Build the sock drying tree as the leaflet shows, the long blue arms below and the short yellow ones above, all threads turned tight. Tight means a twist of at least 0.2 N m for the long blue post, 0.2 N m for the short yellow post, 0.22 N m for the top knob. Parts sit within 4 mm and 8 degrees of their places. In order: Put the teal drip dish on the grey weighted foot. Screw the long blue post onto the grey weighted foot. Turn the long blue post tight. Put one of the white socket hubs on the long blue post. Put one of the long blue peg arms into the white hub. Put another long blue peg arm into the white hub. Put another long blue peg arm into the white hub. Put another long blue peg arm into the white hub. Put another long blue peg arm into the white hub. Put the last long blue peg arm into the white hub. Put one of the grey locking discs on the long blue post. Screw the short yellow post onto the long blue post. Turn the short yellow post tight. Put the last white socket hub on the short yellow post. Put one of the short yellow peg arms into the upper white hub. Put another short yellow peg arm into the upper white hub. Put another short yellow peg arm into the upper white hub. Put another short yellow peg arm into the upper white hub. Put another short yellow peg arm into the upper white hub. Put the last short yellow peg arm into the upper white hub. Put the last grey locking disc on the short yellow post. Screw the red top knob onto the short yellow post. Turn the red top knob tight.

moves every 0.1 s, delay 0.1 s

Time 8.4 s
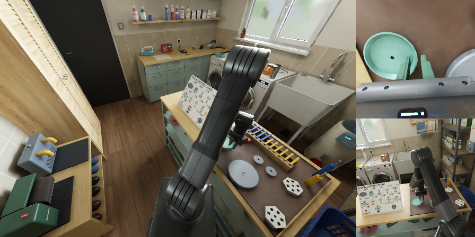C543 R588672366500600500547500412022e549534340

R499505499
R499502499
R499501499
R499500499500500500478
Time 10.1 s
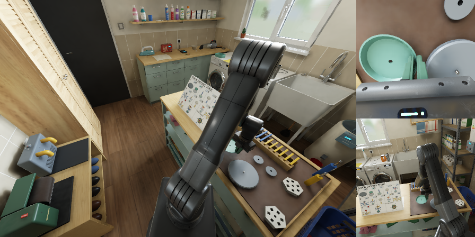C543 R591665349500600501547501412005e549527330

R510492440
R509494441
R508497447
R507501456
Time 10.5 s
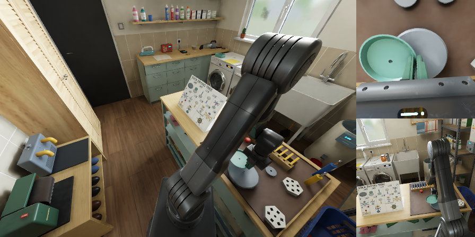C543 R596662324500600501547501412005e551522316

R505505469
R503507480
R501504491
R499501498
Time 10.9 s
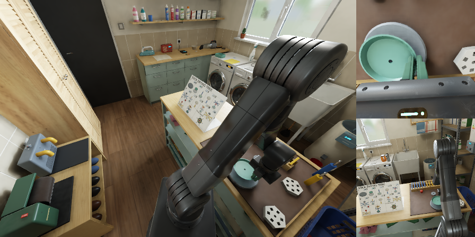C543 R598664312500600500547500412005e556522309

hold
hold
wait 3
R500500500
hold
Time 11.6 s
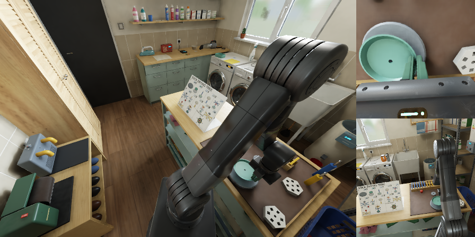C543 R598664312500600500547500412005e556523309

hold
R499499500
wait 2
R498500498
R497502497
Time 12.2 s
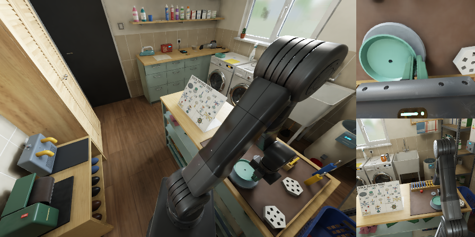C543 R598664312500600500547500412005e556523309

R498503498
R499504500
R499506500
R499506500
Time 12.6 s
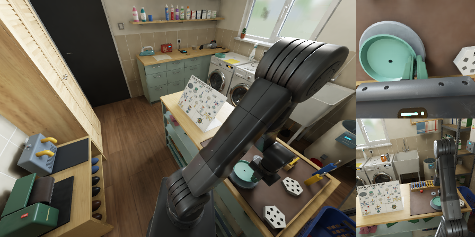C543 R598666312500600500547500412005e557523310

R499505500
R499504500
R499504500
R499503500
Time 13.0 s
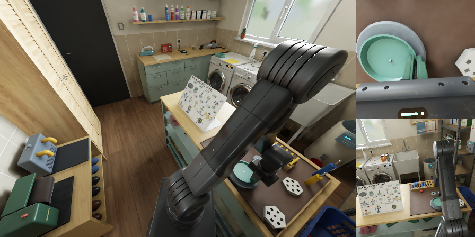C543 R598668312500600500547500412005e559525311

hold
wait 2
R499499500500501500513
hold
hold
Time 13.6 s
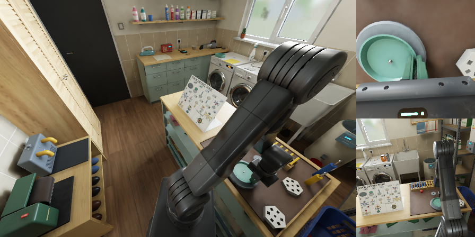C543 R597669312500600500546500411005e560526311

hold
hold
hold
R500492500500499500500
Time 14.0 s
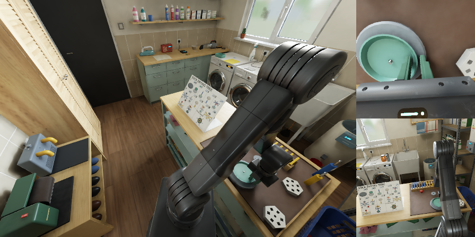C543 R598669312500600500546500411018e560525311

R501479500500498500500
R508467500500490500500
R520459502500478500500
R531461503500468500528
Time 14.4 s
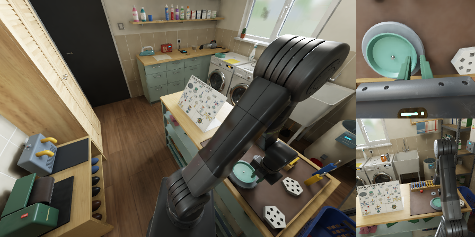C543 R599661312500600500552500415018e554521308

R538468504500462500500
R542476505500459500500
R544481505500458500500
R546485505500458500500
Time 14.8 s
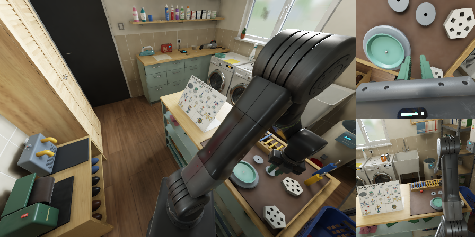C543 R615646314500600500589500454018e553520304

R547487505500458499500
R547489505500458499500
R547491504500459499500
R548493505500459499500
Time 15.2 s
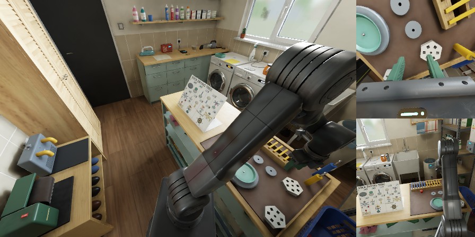C543 R639640316500600500597500524046e566528306

R548494505500458500500
R548495505500458500500
R549497505501458499500
R549499505501458499500
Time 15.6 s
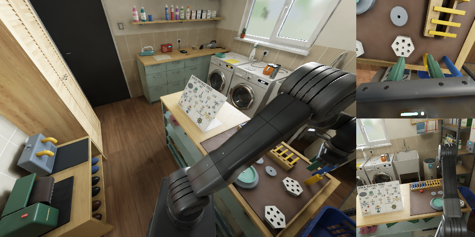C543 R658638318499600500570501571046e576536308

R549500504500459499500
R547502504500465499500
R543503505500475499500
R535505504500485499500
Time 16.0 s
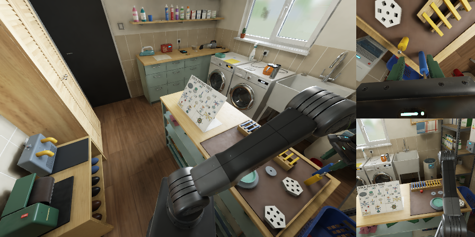C543 R682639320499600500514500599046e594557311

R524507502500493499500
R513506501
R504502500
R500499499501500500500
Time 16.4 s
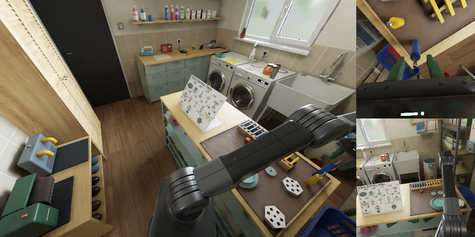C543 R691641321500600500504500600046e599566312

hold
hold
R497511500
R497521499
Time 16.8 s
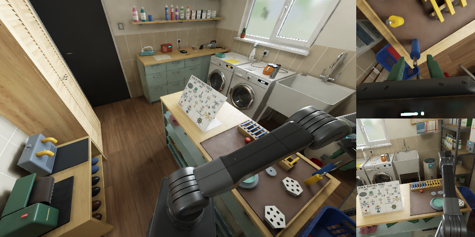C543 R691641321500600500504500600046e600567311

R498523499
R498518499
R498513500
R498508500
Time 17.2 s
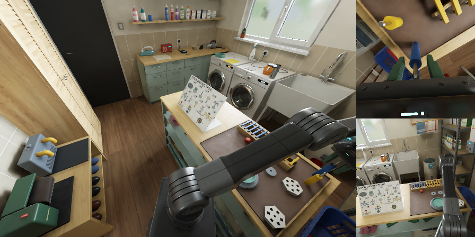C543 R691650321500600500504500600046e601569312

R499504500
R499501499
R499500499
R499499499500500500468
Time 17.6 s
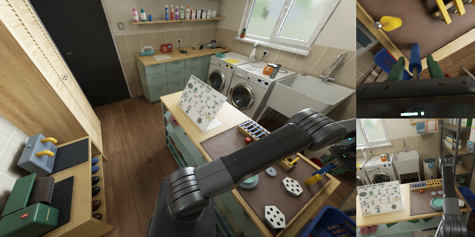C543 R691653321500600500504500600046e601570312

R499499500
hold
hold
hold
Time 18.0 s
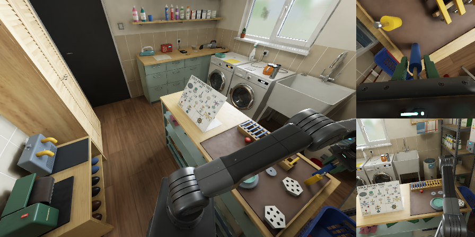C543 R691653321500600500504500600025e601570312

hold
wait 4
R498499499
hold
hold
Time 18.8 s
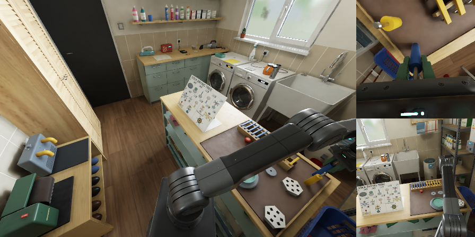C543 R690653321500600500504500600023e601570312

hold
R499485499
R495472500
R478470500500499499500
R459476501500497500500
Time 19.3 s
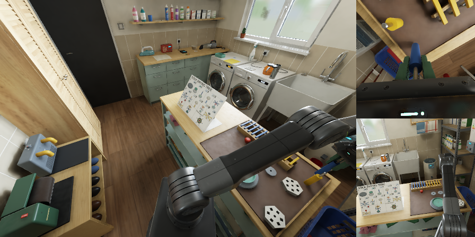C543 R689646321500600500504500600023e599567311

R446483501500494500500
R441490501500492500500
R440494501500492500500
R441496501499492501500
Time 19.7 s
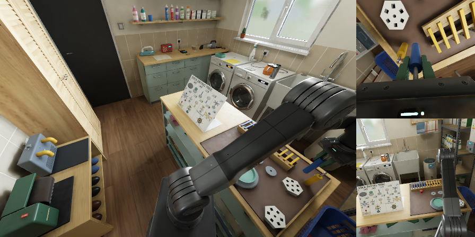C543 R666640321501600501494500600023e584544310

R440497502499492501500
R440497501500492501500
R440497501500491501500
R440499501500491500500
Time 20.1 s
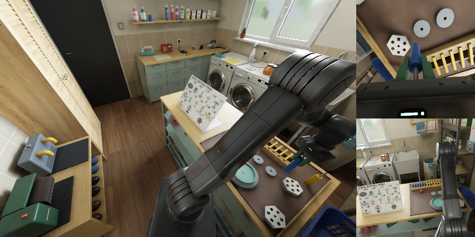C543 R640639322500600500482500598023e567529309

R440500502500492500500
R440500501500492501500
R441501501500492501500
R443502501500492500500
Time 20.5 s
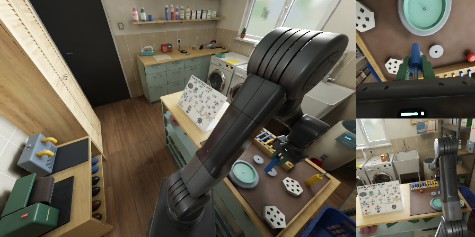C543 R615640323500600500469500595023e550519306

R449503501500494500500
R457504501500497501500
R469506501500498501500
R480506501
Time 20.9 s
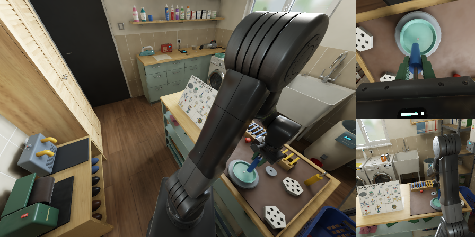C543 R594641323500600500462500593023e537514304

R490504500
hold
hold
hold
hold
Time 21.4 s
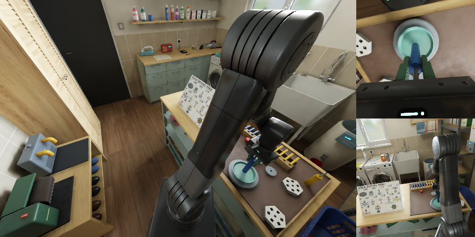C543 R591643323500600500462500592023e535513304

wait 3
R499500501500497500500
R499501501500494500500
R499502501500495500500
R499503500
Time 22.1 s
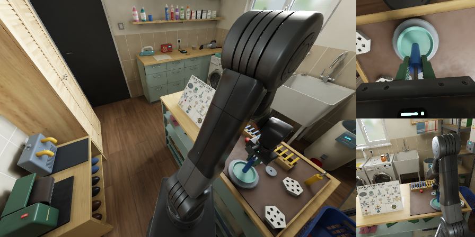C543 R591644324500600500457500590023e535513304

R499505500
R499506500
R499504500
hold
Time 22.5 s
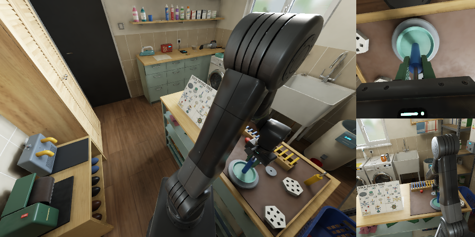C543 R591646324500600500456500590024e537514305

hold
R498500500500523500500
R498500500500547500500
R498500500500556500500
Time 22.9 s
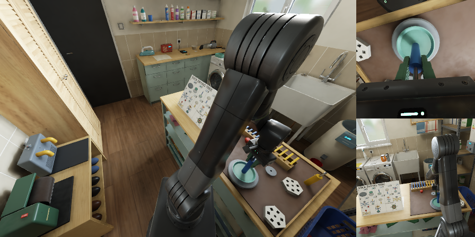C543 R591646324500600500478500598023e537514305

R498500500500557500500
R498500500500557500500
R498500500500557500500
R498500500500557500500
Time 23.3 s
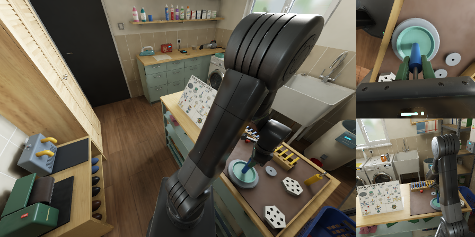C543 R591646324500600500559500581023e537514305

R499500500500556500500
R499500501500556500500
R499500501500557500500
R499500501500557500500
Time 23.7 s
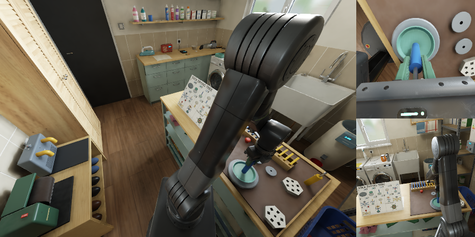C543 R591646324500600500600500509023e537514305

R499500501500556500500
R499500501500556500500
R499500500500556500500
R499500500500556500500
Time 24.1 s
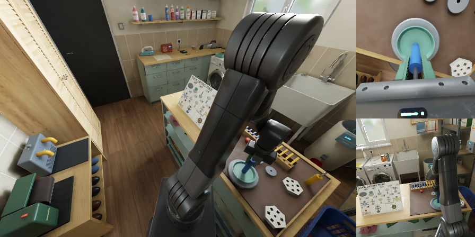C543 R591646324500600500572500431023e537514305

R499500500500556500500
R499500500500556500500
R499500500500556500500
R499500500500556500500
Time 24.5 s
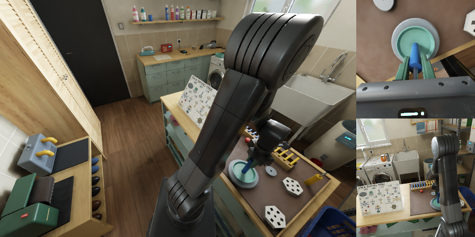C543 R591646324500600500496500400023e537514305

R499500500500556500500
R499500500500556500500
R499500500500556500500
R499500500500556500500
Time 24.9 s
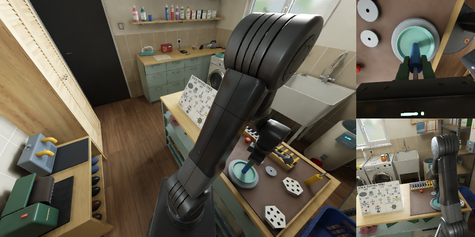C543 R591646324500600500423500437023e537514305

R499500500500556500500
R499500500500557500500
R499500500500557500500
R499500500500556500500
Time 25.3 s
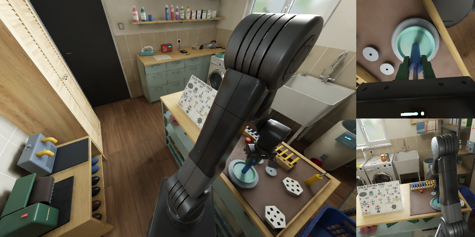C543 R591646324500600500401500517023e537514306

R499501500500552500510
R499501500500532500509
R499500500500511500500
R498500500500502500500
